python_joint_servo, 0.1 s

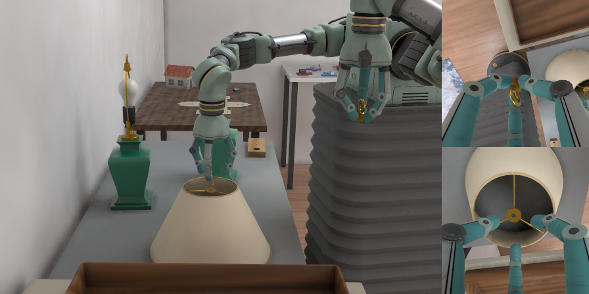R joints 85 -3 -94 69 -125 102 89, 519 89 943, 0 0 -100, -66 75 0, 48, tips 0 -32 147, 28 16 147, -27 16 147. L joints 120 85 -84 123 -140 163 -25, 289 437 1171, 0 0 -100, 100 9 0, 11, tips 0 13 145, 11 -7 146, -13 -8 146. Torso joints 412. Base. Camera 711 1390 1421, -16 -94 -30, -99 16 1
right.servo_j([1.491, -0.048, -1.633, 1.212, -2.183, 1.787, 1.554])
right.gripper.move(0.048)
right.move_thumb(0.000, -0.032, 0.147)
right.move_index(0.028, 0.016, 0.147)
right.move_middle(-0.027, 0.016, 0.147)
left.servo_j([2.098, 1.490, -1.474, 2.144, -2.448, 2.843, -0.430])
left.gripper.move(0.011)
left.move_thumb(0.000, 0.013, 0.145)
left.move_index(0.011, -0.007, 0.146)
left.move_middle(-0.013, -0.008, 0.146)
torso.move(0.412)
base.move(0.000, 0.000, 0.000)

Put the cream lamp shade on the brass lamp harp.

right.servo_j([1.471, -0.045, -1.638, 1.203, -2.192, 1.773, 1.564])
right.gripper.move(0.039)
right.move_thumb(0.000, -0.027, 0.145)
right.move_index(0.021, 0.012, 0.145)
right.move_middle(-0.021, 0.012, 0.145)
left.gripper.move(0.000)
left.move_thumb(-0.001, 0.000, 0.139)
left.move_index(-0.006, 0.001, 0.137)
left.move_middle(0.006, 0.003, 0.133)
